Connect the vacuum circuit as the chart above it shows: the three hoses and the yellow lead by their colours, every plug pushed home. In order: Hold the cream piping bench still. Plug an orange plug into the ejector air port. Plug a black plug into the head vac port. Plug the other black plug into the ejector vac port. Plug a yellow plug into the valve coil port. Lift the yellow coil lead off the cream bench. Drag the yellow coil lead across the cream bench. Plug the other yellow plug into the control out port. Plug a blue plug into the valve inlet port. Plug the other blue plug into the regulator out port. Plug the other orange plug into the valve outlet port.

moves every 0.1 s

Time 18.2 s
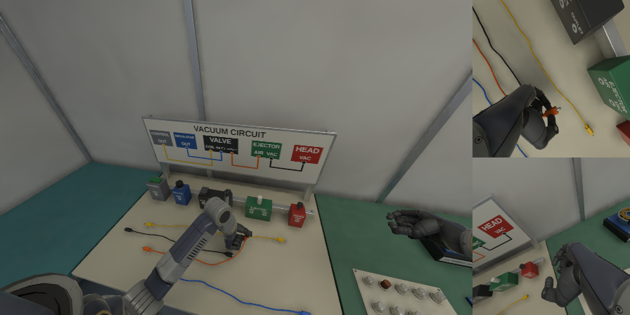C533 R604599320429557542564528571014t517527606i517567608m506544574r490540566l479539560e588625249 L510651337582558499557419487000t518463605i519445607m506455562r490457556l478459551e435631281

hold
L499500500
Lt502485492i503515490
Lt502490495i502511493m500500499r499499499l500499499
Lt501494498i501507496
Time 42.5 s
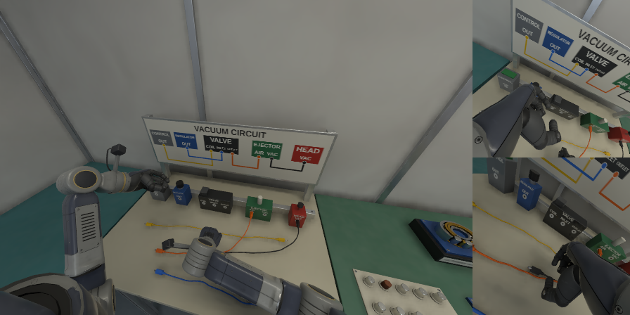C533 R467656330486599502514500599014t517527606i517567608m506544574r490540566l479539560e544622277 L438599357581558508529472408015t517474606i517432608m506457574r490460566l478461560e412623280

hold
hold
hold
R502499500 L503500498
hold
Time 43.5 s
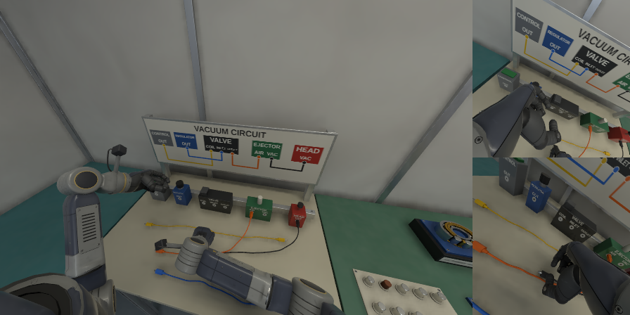C533 R459659332486599501509500600005t518534606i518563608m506544574r490540566l479539560e539620279 L438599357581557508529472408015t517474606i517432608m506457574r490460566l478461560e412623279

R477520502501496500500t500499500i500495500
R488522500t500498500i501495500
R497520499t500501500e497499500
R501512499t500503500i500498500
Rt500501499i500497499
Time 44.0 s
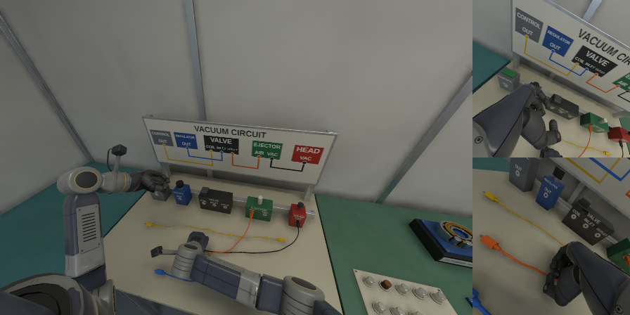C533 R454668333486599501506499600001t518534606i519558608m506544574r490540566l479539560e535619279 L438599357581557508529472408015t517474606i517432608m506457574r490460566l478461560e412623279

Rt501506497i501493496m500500498r500501498l500500498
Rt500499500i500498499m500500501r500501500l501500500
R501500499t500504499i501496498m500500499r500500499l500500499
Rt499499502i499504502m500500501r500500501l500500501
Rt500495502i499508502
Rt499487502i498514502
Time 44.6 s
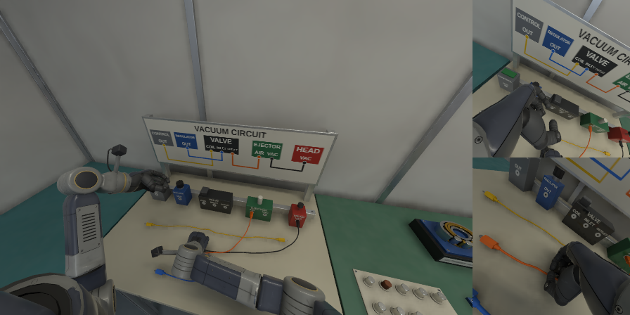C533 R454668333486599501506500600000t518537605i519557607m506543574r490541566l478539559e535619279 L438599357581557508529472408015t517474606i517432608m506457574r490460566l478461560e413623279

Rt499485502
Rt499487502
Rt499491501
hold
hold
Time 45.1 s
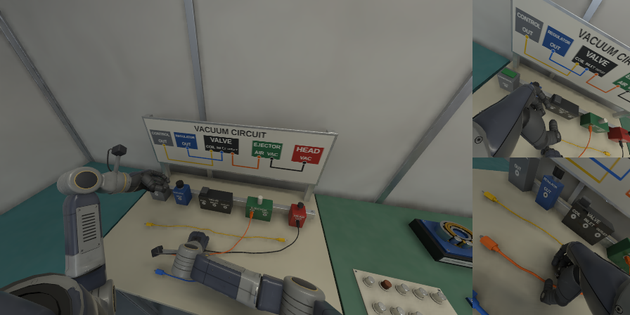C533 R454668333486599501506500600019t517522606i517568608m506543574r490541566l478539559e535619279 L438599357581557508529472408015t517474606i517432608m506457574r490460566l478461560e413623279

Rt500498501
Rt500500501
Rt500501501
R503501498t500501501
R508501498t500502501
R513502498
R516502498t499502501
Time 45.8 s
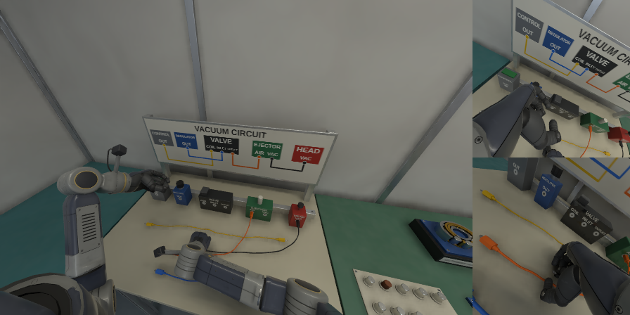C533 R457668333486599501506500600016t518525606i517568608m506543574r490541566l478539559e538620278 L438599357581557508529472408015t517474606i517432608m506457574r490460566l478461560e413623279

R516502498
R516502498t498501501
R514502498
R508502498
Rt497499501
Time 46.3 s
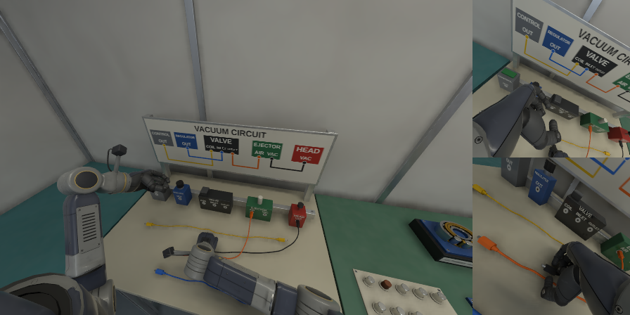C533 R463668332486599501506500600013t518527606i517568608m506543574r490541566l478539559e543623276 L438599357581557508529472408015t517474606i517432608m506457574r490460566l478461560e413623280

hold
Rt497498501
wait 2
Rt498497502
Rt498499501i500498499
Rt500503501i500495500
hold
R502502499500500500500t500504500i500495500
